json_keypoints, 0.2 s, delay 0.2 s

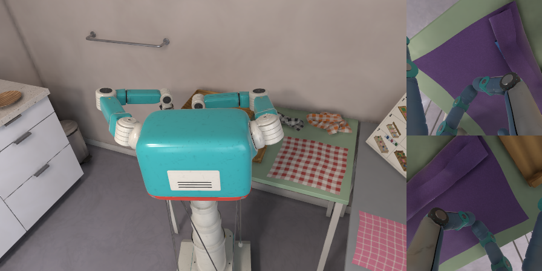R 364 27 67, 0 -1 -100, -97 23 0, 0, tips 0 -8 119, 95 0 109, 0 5 117, -94 0 110. L 422 202 72, 0 0 -100, 99 -12 0, 0, tips 0 7 118, 93 0 112, 0 -4 117, -92 0 112. Base. Camera -897 -175 1095, 77 12 -62, 9 -99 -9
{"right": {"points": [363.7, 28.2, 187.3, 373.6, 25.1, 67.3, 354.1, 29.6, 67.3], "thumb": [0.0, -8.2, 119.1], "index": [95.2, 0.0, 109.4], "middle": [0.0, 4.7, 117.3], "ring": [-94.4, 0.0, 110.3]}, "left": {"points": [422.1, 202.1, 191.6, 431.6, 200.6, 71.5, 411.7, 203.0, 71.6], "thumb": [0.0, 7.3, 118.4], "index": [92.7, 0.0, 111.7], "middle": [0.0, -4.3, 117.0], "ring": [-92.4, 0.0, 111.9]}, "base": [0.0, 0.0, 0.000]}

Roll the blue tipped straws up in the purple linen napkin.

{"right": {"points": [321.5, 46.6, 180.3, 338.0, 41.6, 60.3, 304.7, 49.3, 60.2], "thumb": [0.0, -14.2, 123.1], "index": [96.2, 0.0, 108.4], "middle": [0.0, 13.7, 123.3], "ring": [-95.5, 0.0, 109.0]}, "left": {"points": [377.7, 214.5, 183.3, 393.7, 212.1, 63.2, 360.5, 216.4, 63.4], "thumb": [0.0, 13.7, 123.3], "index": [95.8, 0.0, 108.7], "middle": [0.0, -14.2, 123.3], "ring": [-95.9, 0.0, 108.5]}}
